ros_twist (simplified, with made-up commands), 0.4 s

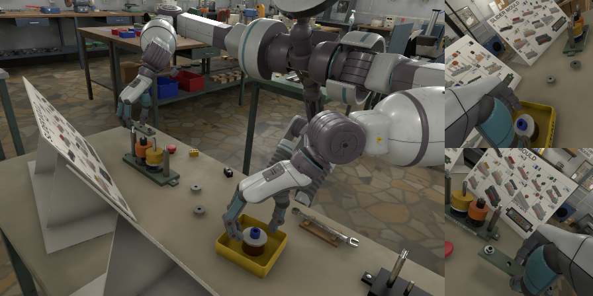R 601 -350 62, 0 0 -100, 100 0 0, 24, tips 22 35 153, 30 79 155, 6 80 155. L 720 275 68, 0 0 -100, -80 60 0, 57, tips 21 -20 153, 30 -97 155, 6 -98 154. Base. Camera 1152 532 514, -67 -57 -47, -67 74 7

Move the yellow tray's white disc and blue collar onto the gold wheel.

right_twist: {linear: {x: 0.000, y: 0.000, z: 0.000}, angular: {x: 0.00, y: 0.00, z: 0.00}}
right_gripper: {position: 0.009}
right_thumb: {thumb_x: 0.000, thumb_y: 0.000, thumb_z: 0.000}
right_index: {index_x: 0.000, index_y: 0.000, index_z: 0.000}
right_middle: {middle_x: 0.000, middle_y: 0.000, middle_z: 0.000}
left_twist: {linear: {x: 0.002, y: 0.000, z: -0.044}, angular: {x: 0.00, y: 0.00, z: 0.00}}
left_gripper: {position: 0.060}
left_thumb: {thumb_x: 0.000, thumb_y: 0.015, thumb_z: 0.003}
left_index: {index_x: 0.000, index_y: -0.008, index_z: 0.003}
left_middle: {middle_x: -0.001, middle_y: -0.002, middle_z: 0.003}
cmd_vel: {linear: {x: 0.000, y: 0.000}, angular: {z: 0.000}}
